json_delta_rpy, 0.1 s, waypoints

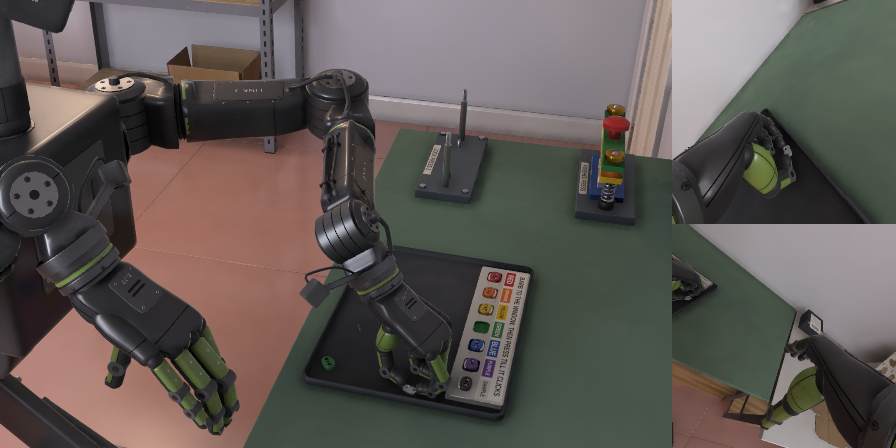R 384 -274 211, 0 0 -100, 100 0 0, 96, tips 15 -12 123, 21 106 124, 4 106 125, -13 107 122, -28 104 102. L 542 37 1, 3 0 -100, -97 25 -3, 4, tips 18 -32 106, 18 -60 108, 6 -43 70, -10 -40 62, -21 -40 56. Base. Camera 745 -843 789, -28 81 -52, 94 33 0

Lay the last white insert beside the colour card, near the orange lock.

{"right": {"position": {"x": 0.2, "y": 0.8, "z": 0.5}, "rotation": {"roll": 0.0, "pitch": 0.2, "yaw": 0.0}}, "left": {"position": {"x": 0.5, "y": 0.0, "z": 0.2}, "grip": 0.00, "thumb": {"thumb_x": 0.3, "thumb_y": -3.7, "thumb_z": -2.2}, "index": {"index_x": 0.8, "index_y": 4.8, "index_z": -2.2}, "middle": {"middle_x": 0.0, "middle_y": 0.0, "middle_z": -3.6}, "ring": {"ring_x": 0.0, "ring_y": 0.0, "ring_z": -3.5}, "little": {"little_x": 0.0, "little_y": -0.2, "little_z": -2.4}}, "base": {"forward": -0.3, "left": -0.4, "turn_left": 0.0}}
